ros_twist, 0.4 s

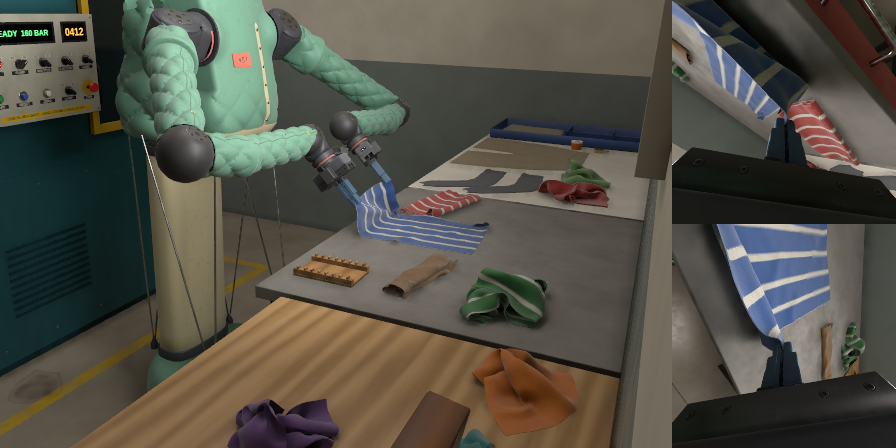R 564 -83 898, 69 6 -72, 72 7 69, 2. L 546 141 906, 71 3 -70, -38 86 -35, 2. Base. Camera 1350 -1549 1393, -47 82 -32, 86 51 2

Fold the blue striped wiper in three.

right_twist: {linear: {x: 0.006, y: -0.001, z: 0.008}, angular: {x: 0.00, y: 0.06, z: -0.02}}
right_gripper: {position: 0.000}
left_twist: {linear: {x: 0.006, y: 0.001, z: 0.007}, angular: {x: -0.11, y: 0.06, z: 0.11}}
left_gripper: {position: 0.001}
cmd_vel: {linear: {x: 0.000, y: 0.000}, angular: {z: 0.000}}
